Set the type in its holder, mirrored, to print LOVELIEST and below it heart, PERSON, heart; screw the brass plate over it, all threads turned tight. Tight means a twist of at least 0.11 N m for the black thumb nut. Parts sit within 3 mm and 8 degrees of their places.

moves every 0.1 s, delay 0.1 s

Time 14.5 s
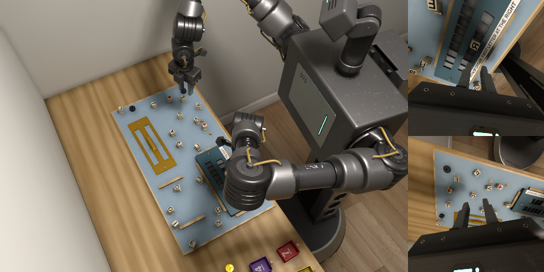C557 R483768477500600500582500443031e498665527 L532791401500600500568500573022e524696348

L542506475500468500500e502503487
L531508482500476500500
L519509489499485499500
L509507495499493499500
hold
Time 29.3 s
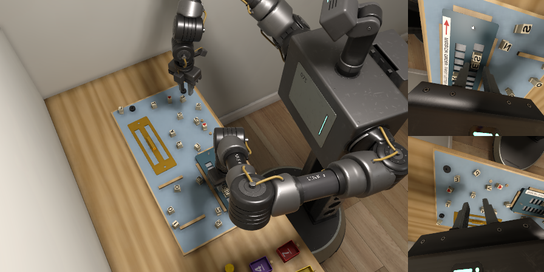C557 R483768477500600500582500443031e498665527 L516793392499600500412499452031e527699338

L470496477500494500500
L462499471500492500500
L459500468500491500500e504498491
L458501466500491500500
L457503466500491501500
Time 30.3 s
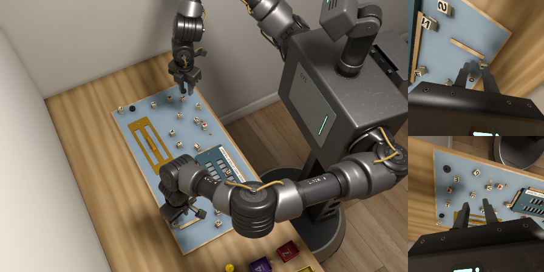C557 R483768477500600500582500443031e498665527 L479793364500600500428500430031e527701335

L495504496
hold
hold
hold
hold
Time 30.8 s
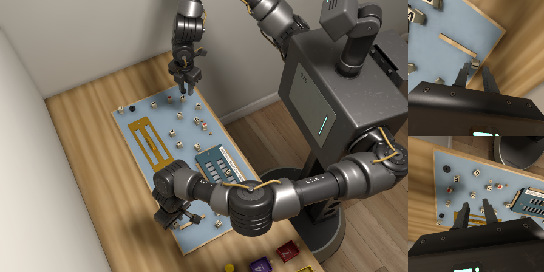C557 R483768477500600500582500443031e498665527 L475795361500600500431500428031e527703336

L500505501
L499510502
L499513502
L500513501
L501510500
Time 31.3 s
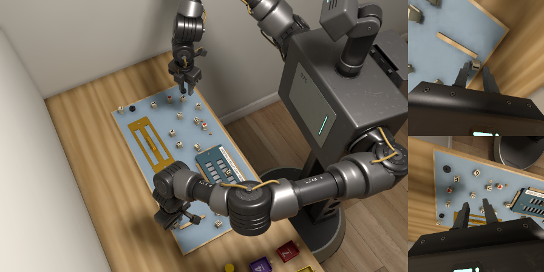C557 R483768477500600500582500443031e498665527 L475798361500600500431500428031e526706337

L500506499
L500503499500501500500
L500501500
hold
hold
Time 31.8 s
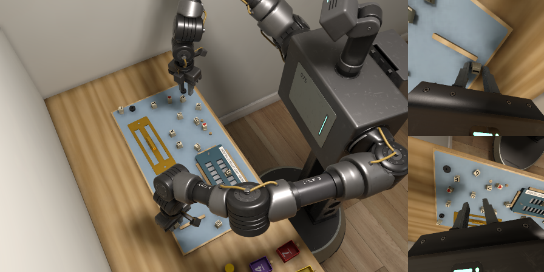C557 R483768477500600500582500443031e498665527 L475802361500600500430500428031e526708337

L500500500500500500469
hold
hold
hold
hold
hold
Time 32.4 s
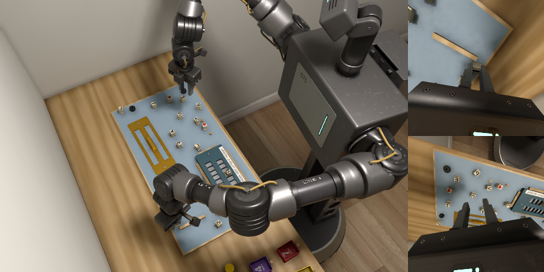C557 R483768477500600500582500443031e498665527 L474802362500600500430500428016e526708338

L501498500
L501491500e501490500
L500482500
L501476501
L503474502
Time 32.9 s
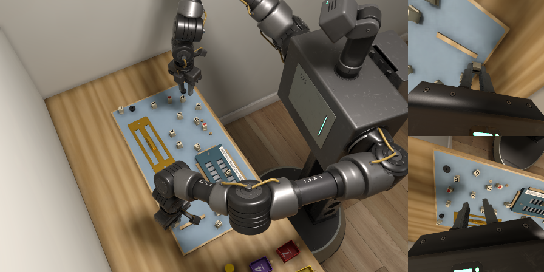C557 R483768477500600500582500443031e498665527 L474797362500600500430500428016e526705337

L509480508500502500500
L517487515499504499500
L526493524500505499500
L534496531500507500500
L538498535500509500500
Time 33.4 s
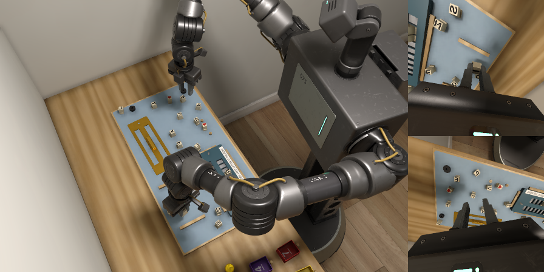C557 R483768477500600500582500443031e498665527 L484789370500600500426500433016e528698335

L541499537500509500500e499494503
L541500537500509499500
L541501538501509499500
L537503534501508499500
L531504529500507499500e495495517
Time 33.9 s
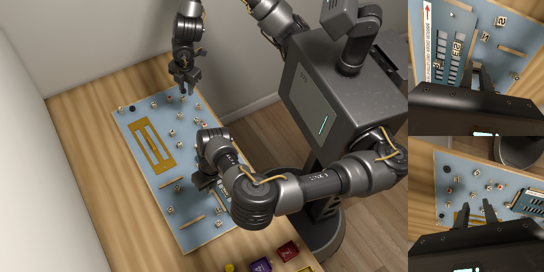C557 R483768477500600500582500443031e498665527 L505789389500600500416500446016e527696337

L523506521500505500500e496490519
L514506512500503500500e497495512
L506503505
R500500499
hold
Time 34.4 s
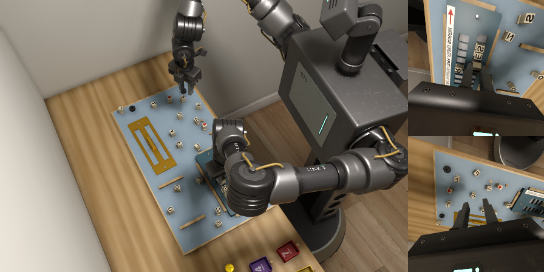C557 R483768477500600500582500443031e498665527 L514791397500600499412500452016e525694344

hold
L500505501
L500511501
L500514500
L500513500
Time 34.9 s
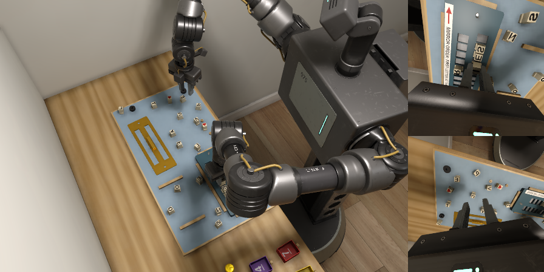C557 R483768477500600500582500443031e498665527 L514794397500600499412500452016e525696344

L500511500
L500509500
L500506500
L500504500
L500503500
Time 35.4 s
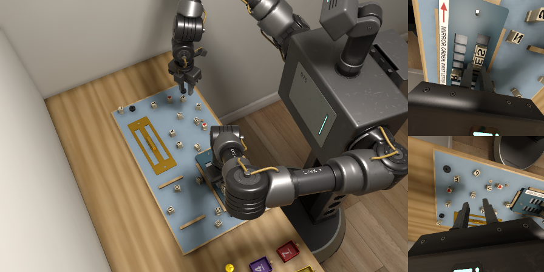C557 R483768477500600500582500443031e498665527 L514799397500600500412500452016e524701345

hold
hold
L500500500500501500515
hold
hold
hold
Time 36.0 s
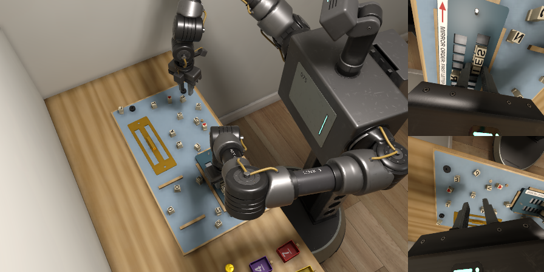C557 R483768477500600500582500443031e498665527 L514800397500600500412500453031e524702345

L501497500
L501491500
L500486499
L499484499
L494485497500499499500
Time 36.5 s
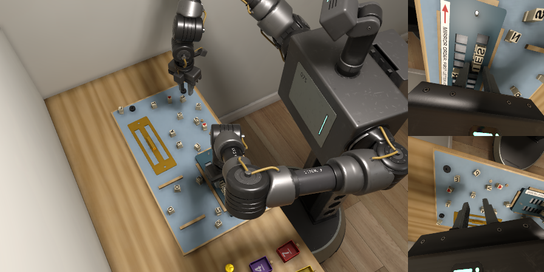C557 R483768477500600500582500443031e498665527 L514797397500600500412500453031e525699344

L486488492
L476492487500498500500e504490493
L466496481500497500500
L458499478500497500500
L456501476500497500500
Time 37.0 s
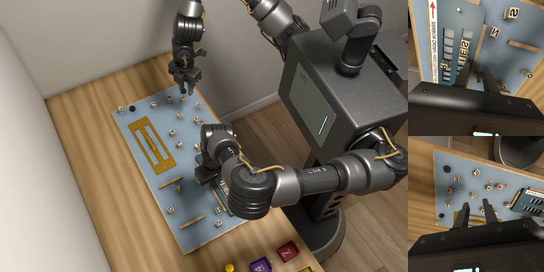C557 R483768477500600500582500443031e498665527 L506791393500600500413500451031e526694342

L455502475500497501500
L454503474500497501500
L457504476500497501500e495506513
L462505479500497501500e494507517
L470506484
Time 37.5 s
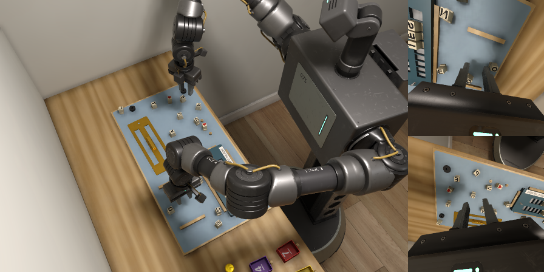C557 R483768477500600500582500443031e498665527 L480792379501600500416501445031e525698345

L480508490499498501500
L489507495
hold
L500501500500500500500
hold
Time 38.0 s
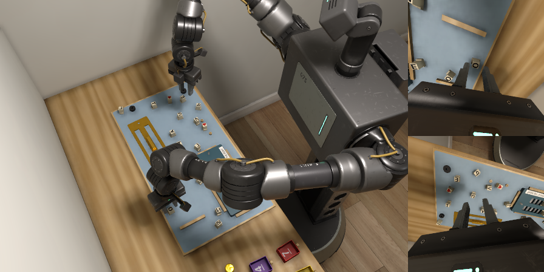C557 R483768477500600500582500443031e498665527 L470795374500600500418500443031e523702351

hold
L500505500500497500500
L501510500500495500500
L501513500
L500513500
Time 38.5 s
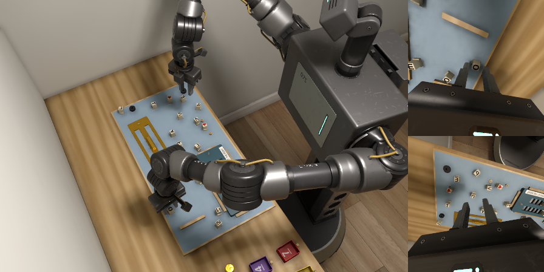C557 R483768477500600500582500443031e498665527 L470798374500600500420500439031e523704351

L500510500
L500505500
L500502500
L500501500
hold
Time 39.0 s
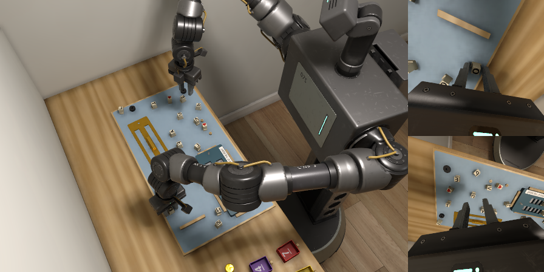C557 R483768477500600500582500443031e498665527 L470802374500600500421500439031e522707351

hold
L500500500500500500469
hold
hold
hold
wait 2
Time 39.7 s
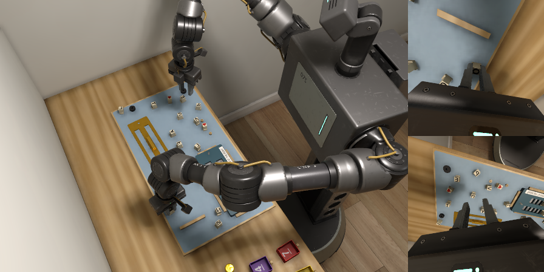C557 R483768477500600500582500443031e498665527 L470802374500600500421500439016e522707352

L501498500
L501491500
L500483500
L501476501501500500500
L503474502
L508480509500501500500
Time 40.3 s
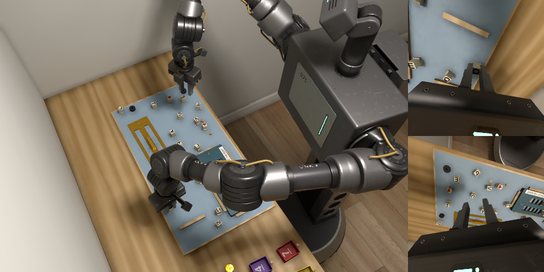C557 R483768477500600500582500443031e498665527 L470797374500600500421500439016e523703350

L514487517500502500500
L523492527500503500500e502488499
L530496535500504500500e502489500
L535498540500504500500
L536498541500504499500
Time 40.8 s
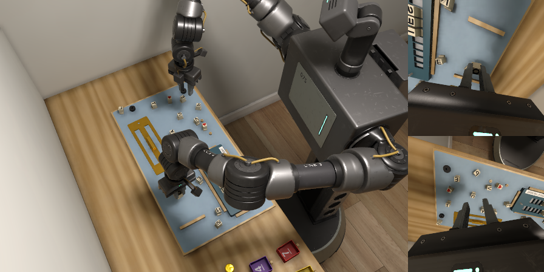C557 R483768477500600500582500443031e498665527 L480789385499600500418500443016e524696349

L536500543500505499500
L535502542500505499500
L532502538500504500500
L528503532501504500500e498499516
L521505522e498502515
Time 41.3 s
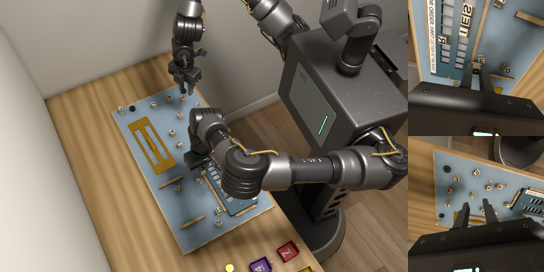C557 R483768477500600500582500443031e498665527 L499789407500600500414499450016e523696356

L512506514
L505504506500501500500
hold
hold
hold
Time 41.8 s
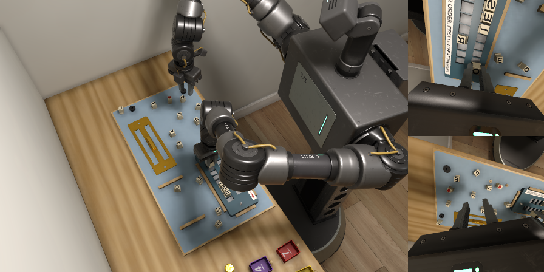C557 R483768477500600500582500443031e498665527 L505791414500600500412500452016e522697361

L501505500
L501511500
L501514500
L500514500
L500511500
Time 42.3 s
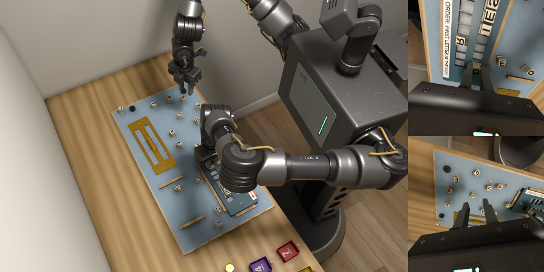C557 R483768477500600500582500443031e498665527 L505796414500600500412500452016e522700361

L500508500
L500506500
L500505500
L500503499
hold
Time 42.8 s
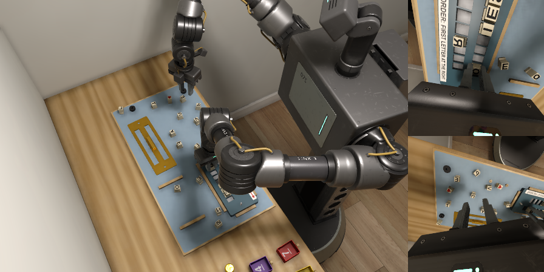C557 R483768477500600500582500443031e498665527 L505800414500600500412500452016e521703361

hold
hold
L501500500500500499515
hold
L500500500500500500500
hold
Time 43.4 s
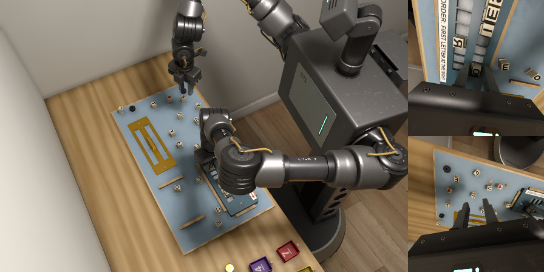C557 R483768477500600500582500443031e498665527 L505800414500600500412501452031e521704361

L500497500
L500491500
L500486499
L500483499500501500500
L501484494500507500500
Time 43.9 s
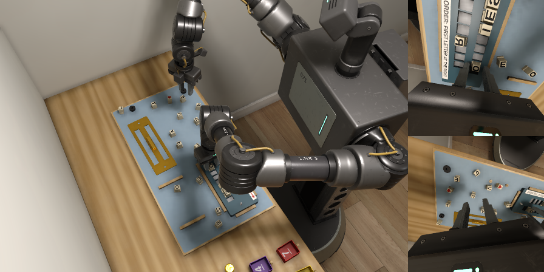C557 R483768477500600500582500443031e498665527 L505797414500600500412500452031e522701361

L503488487500515500500
L504492478500526500500e505484482
L504496468500537500500e507483475
L505499461500546500500e509485469
L507501459500549500500e510488468
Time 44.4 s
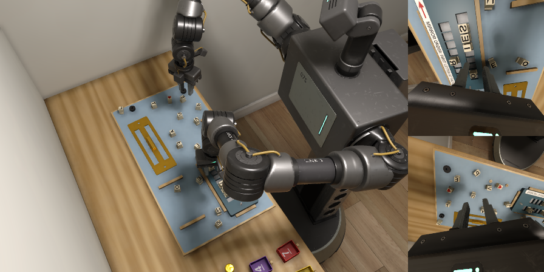C557 R483768477500600500582500443031e498665527 L507791402500600500400500498031e524693353

L507502458500550500500e512487467
L506503457500552500500
L506504460500549500500
L506505464500544500500
L504506472500534500500
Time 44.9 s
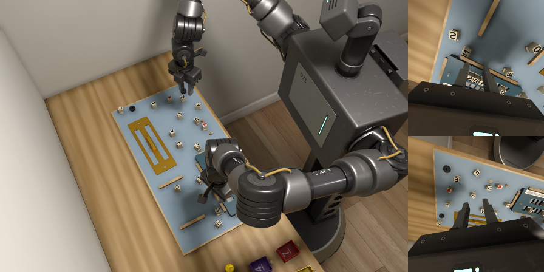C557 R483768477500600500582500443031e498665527 L510793380500600501437500578031e530688335

L503507482500523500500
L501506491500512500500
L500503496
L500501499e500496502
Le499497504
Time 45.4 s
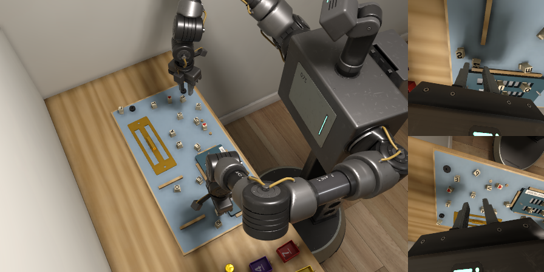C557 R483768477500600500582500443031e498665527 L511795373500600501463499593031e533688329

hold
L500503500
L500507501
L500511501
L500513500499500500500
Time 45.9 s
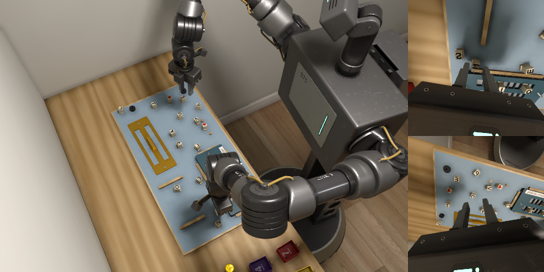C557 R483768477500600500582500443031e498665527 L511797373500600501463500593031e532689330

L500512500
L500508500
hold
L500501500
hold
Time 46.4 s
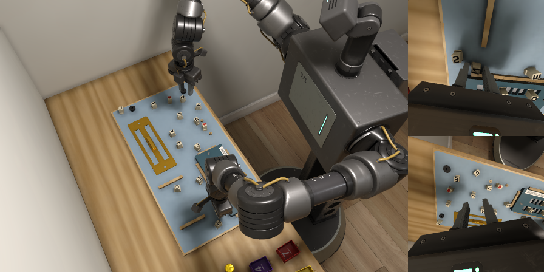C557 R483768477500600500582500443031e498665527 L510802373500600500463500593031e530693331

hold
hold
L501500500500500500469
hold
hold
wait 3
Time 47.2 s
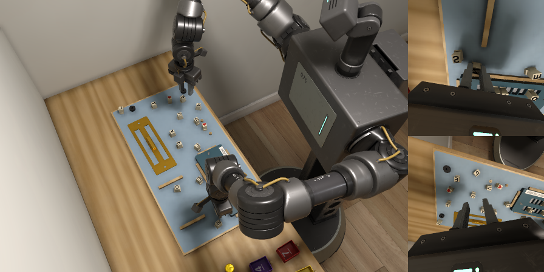C557 R483768477500600500582500443031e498665527 L511802373500600500463500593016e530693331

L500495500
L500487500
L500479500
L501474501500501500500
L503477503501506500500
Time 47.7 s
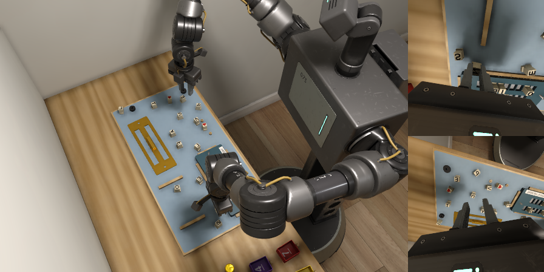C557 R483768477500600500582500443031e498665527 L510798373500600500463500593016e532689330

L505483507500513500500
L509490512500522500500
L512495518500532500500e497489515
L515497521500539500500e496490519
L517498523500542500500e495492520
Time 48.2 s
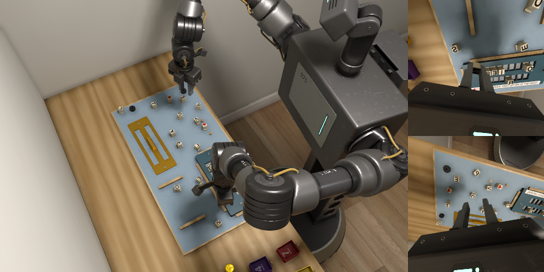C557 R483768477500600500582500443031e498665527 L514789377500600500488500599016e533681333

L517500524500543500500e494495521
L516500523501543500500e495495522
L516501521501541500500
L515502520500537500500
L512504516500529500500
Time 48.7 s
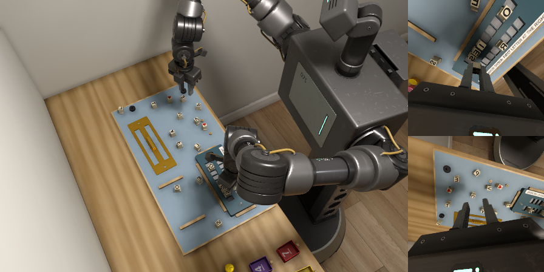C557 R483768477500600500582500443031e498665527 L523789390500600500568500573016e530678344

L508506510500519499500
L504506505500510500500
L501503501500504500500
hold
L500500500500500500500
